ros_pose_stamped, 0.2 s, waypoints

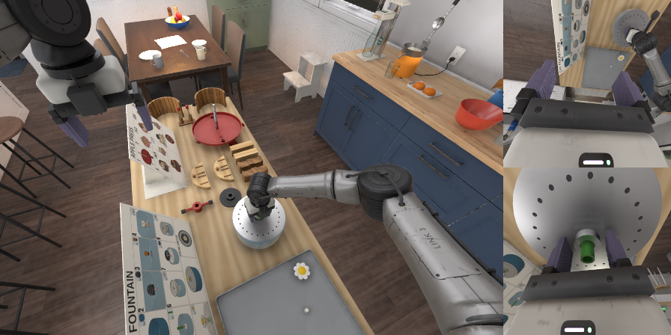R 564 -197 976, 0 0 -100, 0 -100 0, 55. L 588 78 1459, 0 0 -100, 0 -100 0, 94. Base. Camera 231 -29 1698, 59 -24 -77, -38 -92 0
right_pose: {position: {x: 0.5637, y: -0.1970, z: 0.9755}, orientation: {x: 1.000, y: 0.001, z: 0.000, w: 0.000}}
right_gripper: {position: 0.0554}
left_pose: {position: {x: 0.5877, y: 0.0778, z: 1.4585}, orientation: {x: -1.000, y: -0.001, z: 0.000, w: 0.000}}
left_gripper: {position: 0.0940}
base: {forward: 0.0000, left: 0.0000, turn_left: 0.000}

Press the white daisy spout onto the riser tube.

right_pose: {position: {x: 0.5620, y: -0.1984, z: 1.0025}, orientation: {x: 1.000, y: 0.000, z: 0.000, w: 0.000}}
left_pose: {position: {x: 0.5878, y: 0.0776, z: 1.4586}, orientation: {x: -1.000, y: 0.000, z: 0.000, w: 0.000}}
base: {forward: -0.0002, left: 0.0000, turn_left: 0.000}
